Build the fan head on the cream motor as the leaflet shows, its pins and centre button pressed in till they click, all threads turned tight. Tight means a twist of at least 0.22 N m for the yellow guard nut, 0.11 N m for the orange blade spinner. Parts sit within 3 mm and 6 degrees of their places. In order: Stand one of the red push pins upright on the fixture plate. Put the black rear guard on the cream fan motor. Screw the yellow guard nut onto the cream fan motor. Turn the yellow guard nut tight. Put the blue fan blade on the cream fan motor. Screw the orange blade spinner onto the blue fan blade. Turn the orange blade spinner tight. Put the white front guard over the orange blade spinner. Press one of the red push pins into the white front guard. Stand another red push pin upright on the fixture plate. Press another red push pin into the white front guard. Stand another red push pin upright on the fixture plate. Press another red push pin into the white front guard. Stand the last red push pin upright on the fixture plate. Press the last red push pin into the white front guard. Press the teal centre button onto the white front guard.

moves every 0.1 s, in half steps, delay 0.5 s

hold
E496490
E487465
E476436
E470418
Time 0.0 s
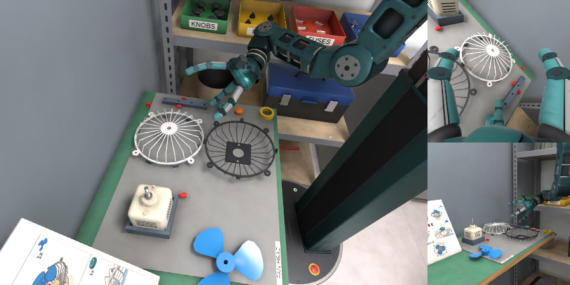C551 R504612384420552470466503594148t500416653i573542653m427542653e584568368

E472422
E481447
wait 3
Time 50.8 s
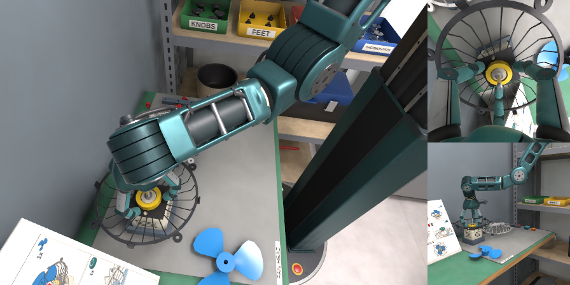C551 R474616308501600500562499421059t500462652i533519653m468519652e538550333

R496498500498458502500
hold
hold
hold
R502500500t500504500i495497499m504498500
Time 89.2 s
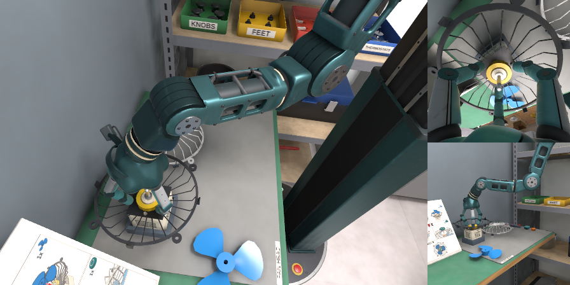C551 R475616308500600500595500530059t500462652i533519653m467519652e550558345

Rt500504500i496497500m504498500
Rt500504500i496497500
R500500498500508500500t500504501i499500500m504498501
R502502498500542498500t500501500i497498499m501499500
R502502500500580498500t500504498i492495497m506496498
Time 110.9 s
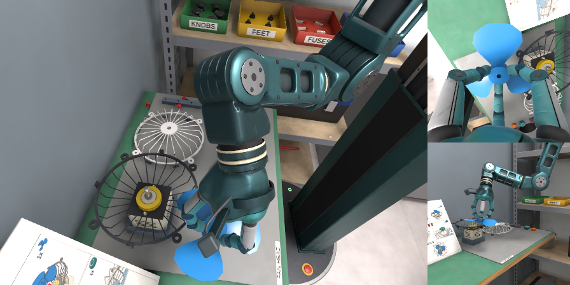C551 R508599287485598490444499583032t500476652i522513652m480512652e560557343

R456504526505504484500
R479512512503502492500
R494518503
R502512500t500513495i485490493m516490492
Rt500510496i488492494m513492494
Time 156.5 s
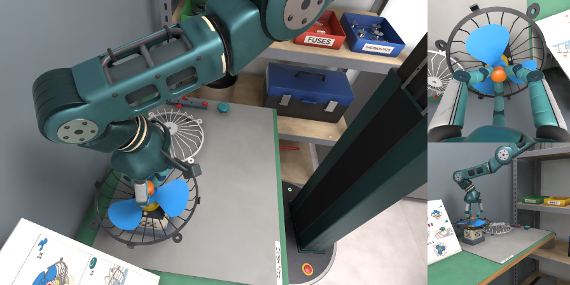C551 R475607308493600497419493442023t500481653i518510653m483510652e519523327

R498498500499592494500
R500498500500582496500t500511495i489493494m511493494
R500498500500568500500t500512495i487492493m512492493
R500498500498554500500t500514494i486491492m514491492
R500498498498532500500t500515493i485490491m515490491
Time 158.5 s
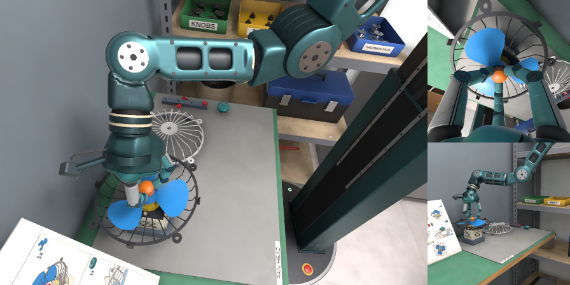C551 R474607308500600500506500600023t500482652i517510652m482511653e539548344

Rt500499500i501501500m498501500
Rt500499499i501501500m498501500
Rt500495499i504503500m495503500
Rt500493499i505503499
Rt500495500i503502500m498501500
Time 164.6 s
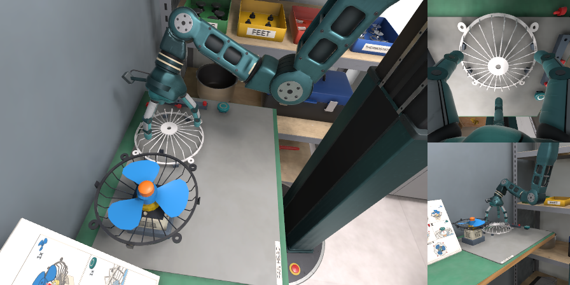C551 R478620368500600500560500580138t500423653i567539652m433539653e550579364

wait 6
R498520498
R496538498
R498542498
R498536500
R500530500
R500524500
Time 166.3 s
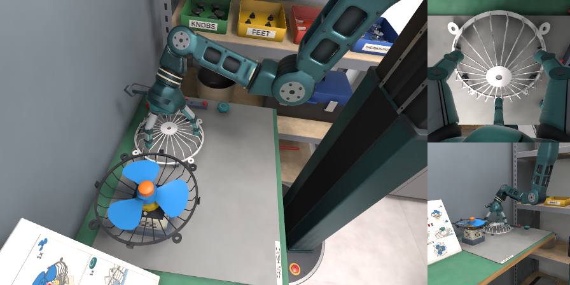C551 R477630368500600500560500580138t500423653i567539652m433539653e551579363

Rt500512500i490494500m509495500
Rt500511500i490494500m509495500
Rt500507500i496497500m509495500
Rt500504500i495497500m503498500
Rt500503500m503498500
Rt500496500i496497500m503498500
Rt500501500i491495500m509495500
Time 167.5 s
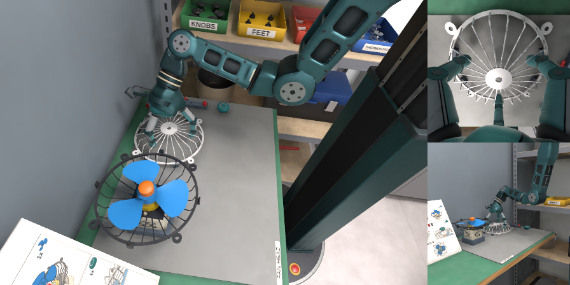C551 R477632368500600500560500580111t500436653i555532652m445532653e551579363

R502410496503504512500t500499500i502501500m498501500
R503400492506504521500i503502500m497502500
R503398484510504527500t500499500
R502400472509504531500t500499500i503502500m496502500
R501404462505504531500
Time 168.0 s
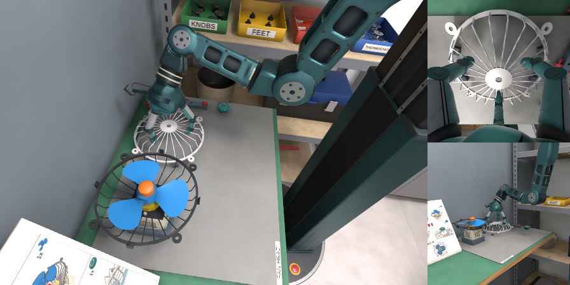C551 R477628368500600500560500580093t500442653i546527653m454527653e551579363

R500412450502500526500t500499500i503502500
R500424434498496522500
R497438421497492516500m497502500
R496452411493490509500i503502499
R495470403492490503500
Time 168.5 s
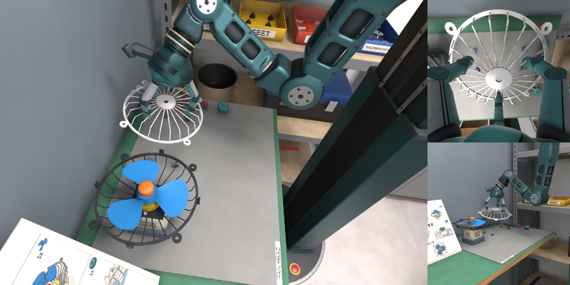C551 R477604366482598506562506578097t500441653i548528653m452528653e556580361

R495484399490488497500m498501499
R495494397491488491500t500499500
R493500397491492487500
R493516403494496479500
R494540413497502470500
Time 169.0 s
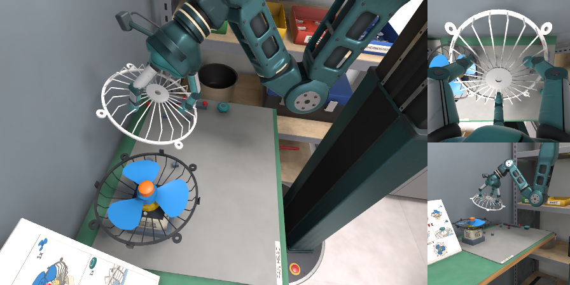C551 R477582346461592504556520580101t500440653i550529653m449529653e555580358

R494560435501506464500
R493570461505510462500
R496564482507508470500
R499548494504506482500
R500532500501502492500
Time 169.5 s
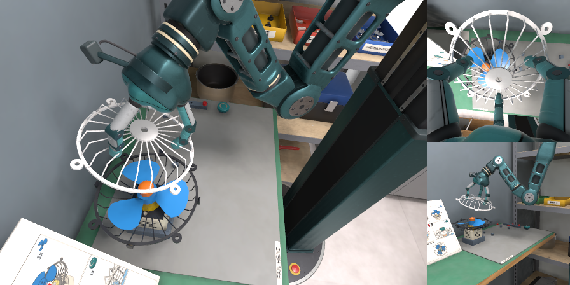C551 R475581321468595495552521583102t500440653i551530653m449530653e545578350

R502524502
R502516502
hold
hold
hold
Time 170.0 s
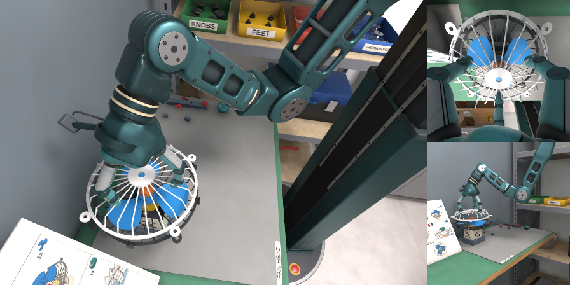C551 R474598308499600500561501579103t500440653i552530652m448530652e538574344

R500500500
hold
hold
hold
R502506500
R502514500
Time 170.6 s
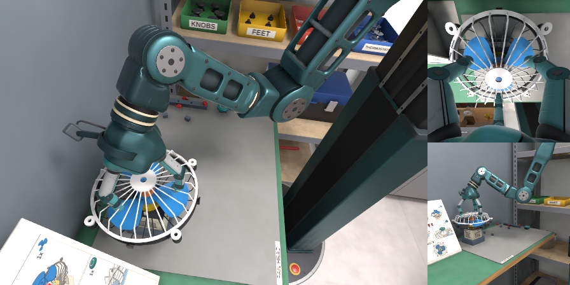C551 R475602308500600500561500579103t500440653i552530652m448530652e539575345

R502518500502502500500
R502516500
R502510500500500500500
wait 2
Rt500498500
Rt500495500i505503500m496503500
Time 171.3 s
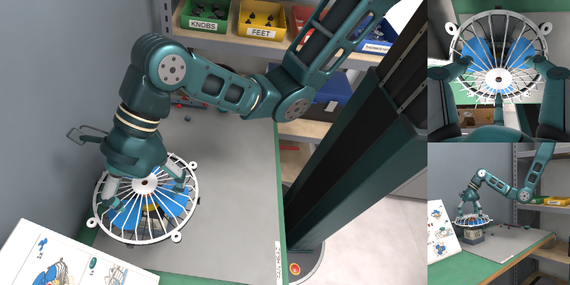C551 R475605308500600501562499579103t500440653i552530652m448530652e540575345

Rt500488500i511506500m489506500
Rt500486500i514508500m486508500
Rt500487500i512507500m488507500
Rt500490499
Rt500496500i502501500m498501500
Rt500500499
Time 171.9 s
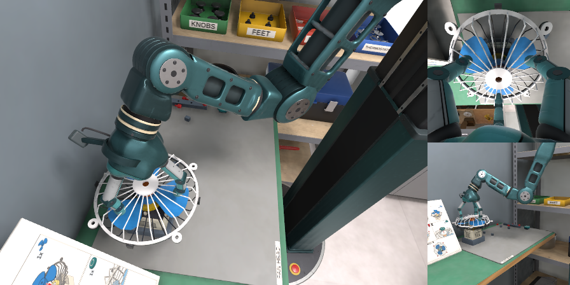C551 R475606308500600500561500579108t500437653i554531653m446531653e541576345

Rt500502500
R498496500
R500480500t500501500
R500464500
R500464500
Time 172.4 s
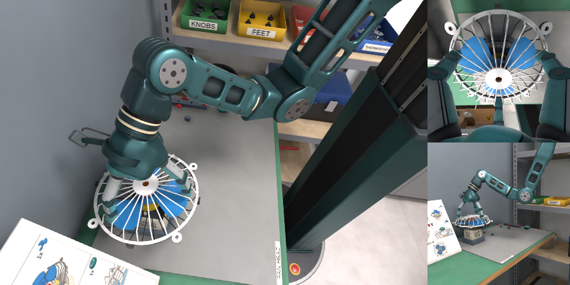C551 R475606308500600500561500579141t500420653i568539653m432539653e541576345

R500472500
R500484500
hold
hold
hold
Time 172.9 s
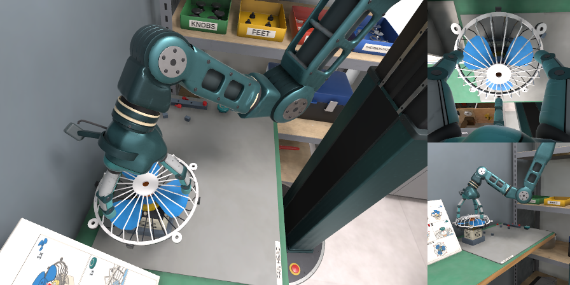C551 R475601308500600500561500579139t500423652i568539653m433539653e540575345

R505492514495504514500t500505500i496498500m504498500
R513484535488510525500t500511500i491495500m509495500
R522486566487516529500t500510500i490494500m510494500
R528494589489522529500t500507500i491495500m509495500
R531498599492528525500t500505500i490495500m510494500
R529500601494530518500t500504500i490494500m510494500
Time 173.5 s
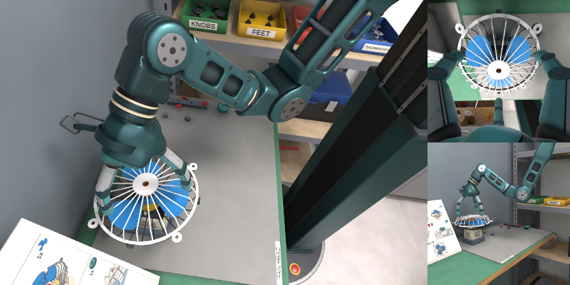C551 R475598308500600500561500579139t500423652i568539653m433539653e538574344

R527502601497532512500t500506500i490494500m510494500
R527502601499534510500t500507500i490494500m510494500
R527502599501534506500t500508500i490494500m510494500
R529502601502536502500t500508500i490494500m510494500
R527502601502538500500t500508500i489494500m511494500
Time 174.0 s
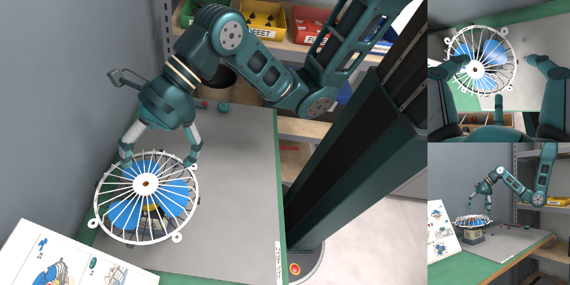C551 R479595323477597493569522569113t500435653i556532653m444532653e560581355

R527502601502538498500t500510500i489494500m511494500
R527502601500540498500t500512500i489494500m511494500
R525504601500540496500t500512500i489493500m511494500
R525514599501540494500t500512500i490494500m510494500
R525526599499538492500t500512500i494497500m505497500
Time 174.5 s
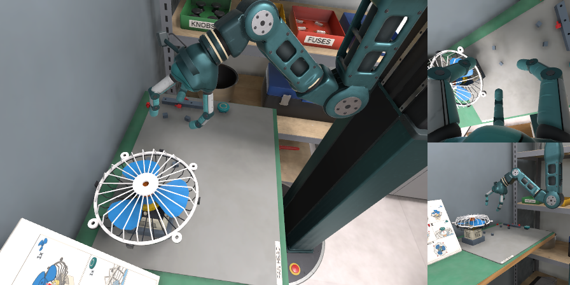C551 R488595354466594500586531541078t500446653i539522653m462522653e579581357

R524540594497536488500t500512500i497498500m503498500
R520554586493532485500t500501500i496498499m504498499
R515570574490528481500t500503498i493496497m508496497
R513582561488522477500t500505500i500500499m500500499
R508586543486514477500t500504499i498499499m502499499
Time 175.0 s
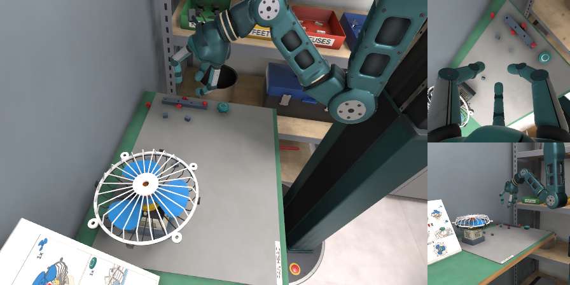C551 R495596381470595511595530508042t500464653i522513653m478513653e581581352

R504582524484508478500t500505499i495497498m504497498
R501564512487506485500t500502500i502501501m498501501
R501546506495504491500t500502500i499500500m501500500
R502532502498500496500t500500501i505503502m495503502
R500522500
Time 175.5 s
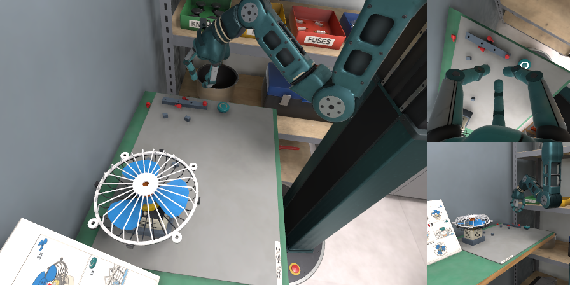C551 R501612402487599509597514479024t500475652i516509651m485509651e574581355

R500510500
hold
hold
R500500500
hold
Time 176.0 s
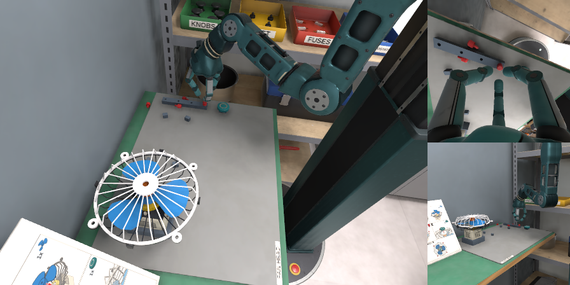C551 R502629406500600500597500474022t500479652i516509651m484509651e569582359

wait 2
R502514502t500501500i498499499m502499499
R502528502t500505498i494496497m506496497
R502530500t500501500i498499500m501499500
R502522500t500503499i496498499m504498499
R500512500t500499501i502501501m498501501
R500504500t500501499i498499499m502499499
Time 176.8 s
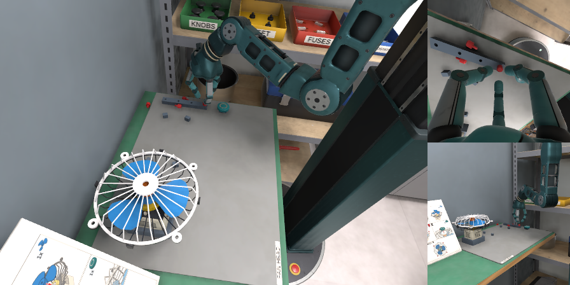C551 R502630406500600500597500474027t500479652i519511652m481511652e569582358

Rt500498501i502501501m498501501
Rt500499501i502501501
Rt500500501i500500501m500500501
Rt500504501i497498501m503498501
hold
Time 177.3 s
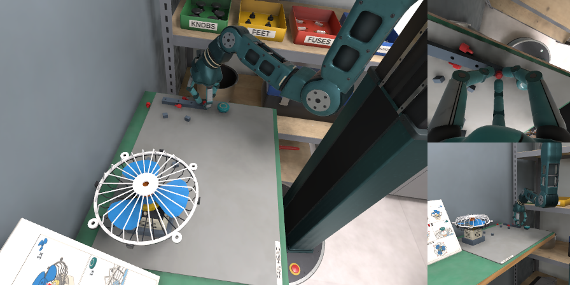C551 R502636406500600500597500474019t500481652i515509651m485509651e569582358

Rt500505500i496497500m504498500
Rt500506500i495497500m505497500
Rt500505500i499499500m501500500
Rt500501499i496498498m503498498
Rt500504497i492495495m508496495
Rt500508495i487492492m512493493
Rt500509495i485491491m514492492
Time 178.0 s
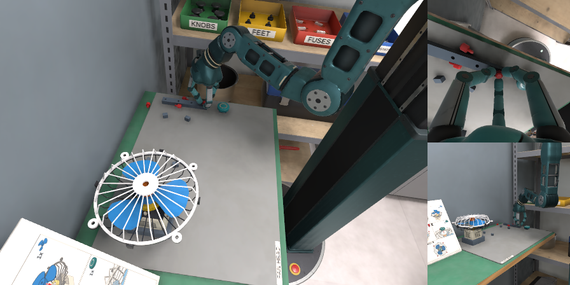C551 R502636406500600500597500474015t500484653i514508653m486508653e569582358

hold
hold
R500502500
R500498500
R498474498504496500500
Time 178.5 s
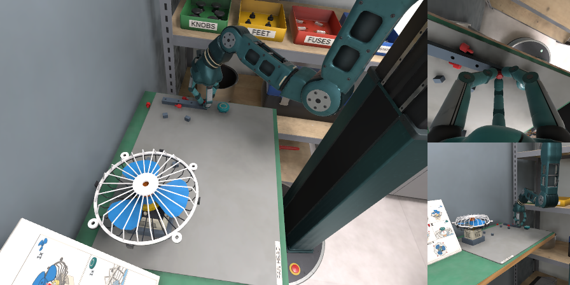C551 R503636406500600500597500474011t500489651i513508653m487508653e569582358

R496446496512486499500
R495426491532460497500t500506497i489494494m510494494
R491420483551438494500t500505498i491494495m509495495
R486420473559426491500t500506497i489494494m510494494
R485426465559422489500t500507496i488493493m512493493
R482434458555420489500t500508496
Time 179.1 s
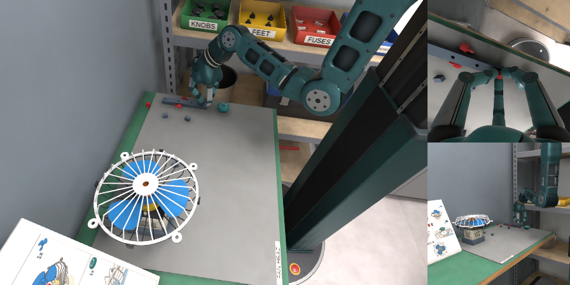C551 R502634406500600501597500475009t500489651i512507653m488507652e569582358

R478442452553420489500
R477450444553420489500
R475456438551420487500m512492493
R472464431551418487500
R470472427549418486500
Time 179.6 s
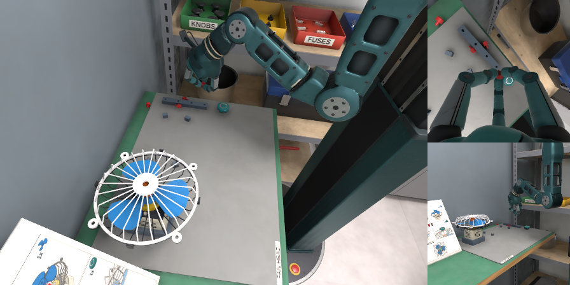C551 R500613401493590543595493530009t500489651i512507653m488507652e576581354

R469480423549418486500
R467486421551418487500
R465492417551418489500
R462496412551418489500i488492493m511492493
R460498408553420491500i488492493m511492493
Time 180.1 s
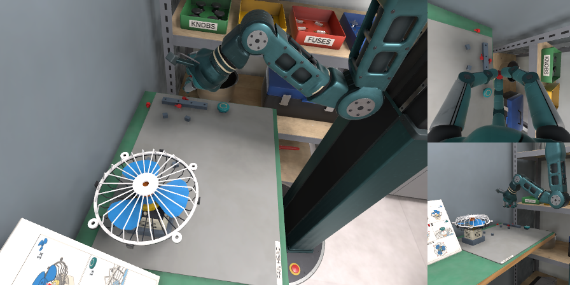C551 R492599386458564565549455575009t500489651i512507653m488507652e585580356

R458500406553420493500i488492493m511492493
R456498404553422493500i488492493m511492493
R454500404553424493500i488492493m511492493
R454502406553428493500i488492493m511492493
R454502406553430493500t500508496i488492493m511492493
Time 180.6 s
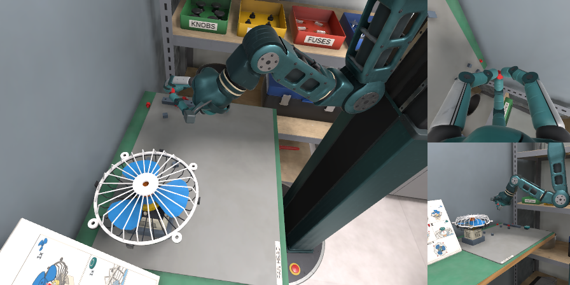C551 R482595363421543543486419556009t500489651i512507653m488507652e585580360

R452502405553432491500i488492493m511492493
R450504405553434487500i489492493m511492493
R448506405554434483500i489492493m511491493
R448508403556434477500i489492494m511491494
R452508407557436467500i489492494m511491494
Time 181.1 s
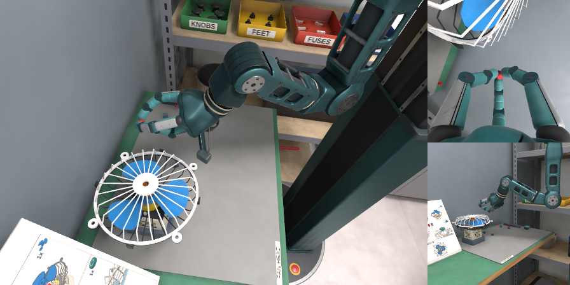C551 R469595336408538499462408490009t500489651i512507653m488507652e572582358

R456508414558440459500i489492494m511491494
R468504431552448456500i489492493m511491493
R480500450544458456500i489492493m511491493
R491500465538466455500i489492493m511491493
R502498480534472457500i489492494m511491493
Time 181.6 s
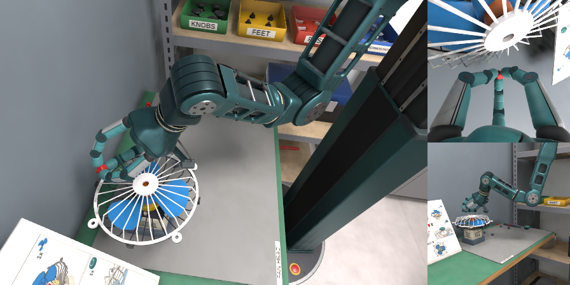C551 R456597309426559469478435427009t500489651i512507653m488507652e547578344

R509498491530478460500i489492494m511491493
R509502495523482466500t500507497i491493495m509492494
R508508497516488475500t500506497i492494495m508492495
R508516501509494485500i492494496m508492495
R506520503i493494496m507493495
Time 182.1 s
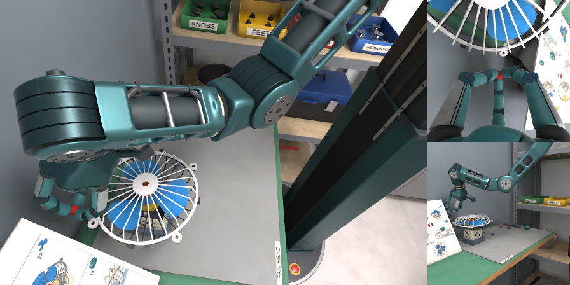C551 R450599293471593480501479402009t500489651i512507653m488507652e520557323

R502518502i493494496m507493495
Ri493494496m507493495
R498504500i493494496m507493495
Ri493494496m507493496
R500500500i493494496m507493496
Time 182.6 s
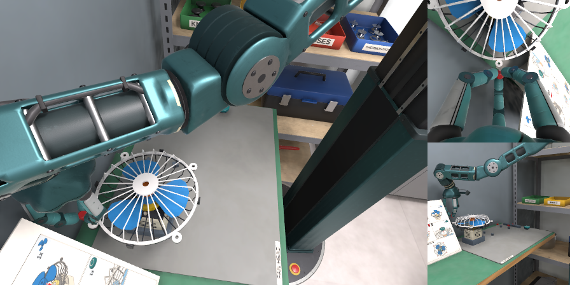C551 R453601292500600496512496401009t500489651i512507653m488507652e509538314

Ri493494496m507493496
Ri493494496m508492495
Ri493494496m508492495
Ri493494496m507492495
Ri493494496m507492495
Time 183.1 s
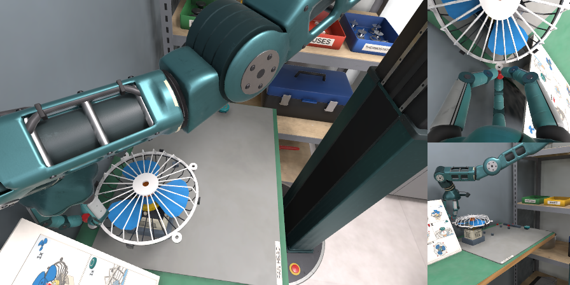C551 R453603292500600496512496401009t500489651i512507653m488507652e508537314

Ri493494496m507492495
R500502500498500500500i493494496m507492496
R502508502492500497500i493494496m507492496
R502510504490500495500i493494496m507492496
R502510504492500495500i493494496m507492495
R500510500i493494496m507492495
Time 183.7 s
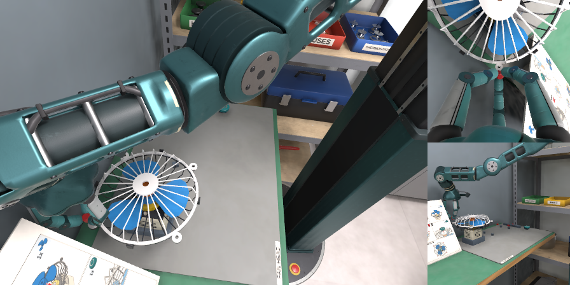C551 R453603292500600496512496401009t500489651i512507653m488507652e508537314

R500512500i493494496m507492495
R500510500i493494497m507492496
R500510500i493494497m507492496
R500508500i493494496m507492495
Rt500507496i492493495m508491494
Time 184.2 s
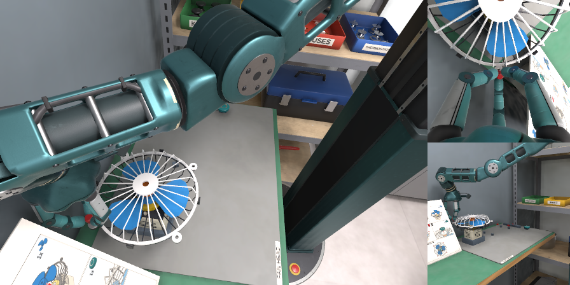C551 R453605292503600491512490401009t500489651i512507653m488507652e508539316

R500506502t500508496i491492494m510491494
Ri489492493m511490493
Rt500508496i489492494m511490493
Rt500513493i483488490m516486489
Rt500520487i474483481m525482480
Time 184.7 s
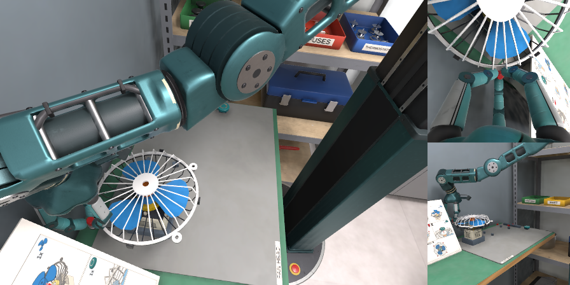C551 R453607292503600491512490401009t500490651i512507653m488507652e508538316

Rt500522486i471481478m528480477
Ri471481477m528480477
R500504500i471481477m528480477
R500508500i471481477m528480477
R500512500i471481477m528480477
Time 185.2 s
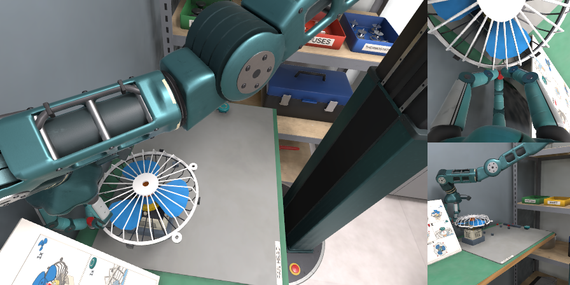C551 R453607292503600491512490401008t500491650i512507653m488507652e508538316

R500516500i471481477m528481477
R502518502i471481477m528481477
R502522502i471481477m527481477
R502524502i471482477m528481477
Ri471482478m528481478
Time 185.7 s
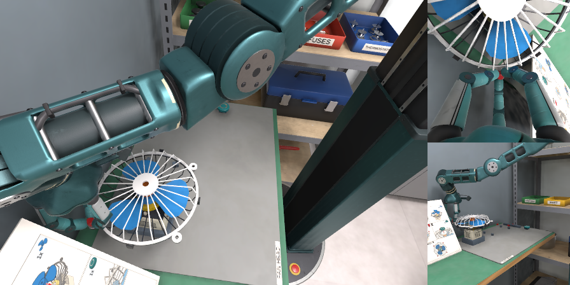C551 R453608292502600491512490401007t500492650i512507653m489506651e508538316

Rt500519488i469482476
hold
hold
R502518502t500512493i480488487m519489488
R502514502t500502499i496498498m504498498
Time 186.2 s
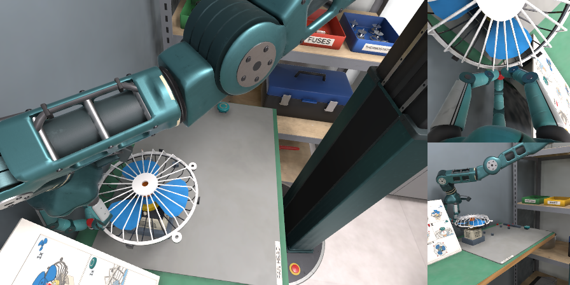C551 R453608292502599490512490401006t500492650i512507652m489506651e507536316

R502510502t500499500i501500500m499500500
R502508502t500499500
R504502502t500498500i501501500m499501500
R504496502t500498500i502501500m498501500
R504484502t500497499i503502500m498501499
R502474502i504502500m498501499
R500474500t500498500
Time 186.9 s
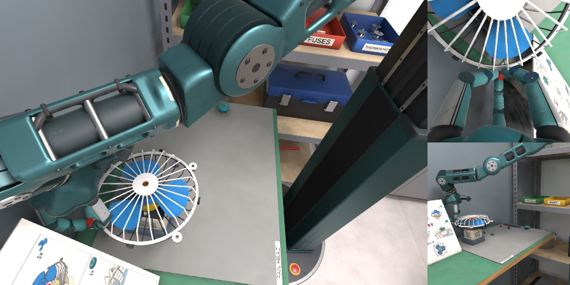C551 R453608292502599490512490401009t500490650i513507652m488507652e507537316

R500480500t500497502i501501500m499501501
R500490500t500496502
Rt500496502
Rm499500500
hold
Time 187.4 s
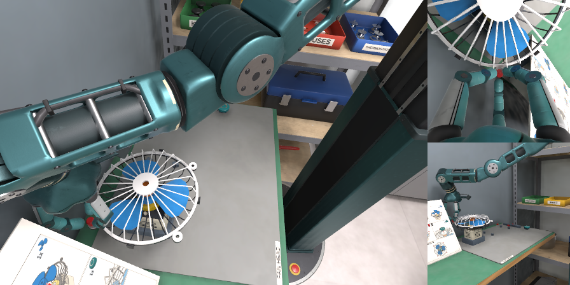C551 R453605292503600491512490401016t500487649i516509652m485509651e508539316

hold
hold
hold
R500502498506500503500
R500506496512500505500
R502512496510500505500
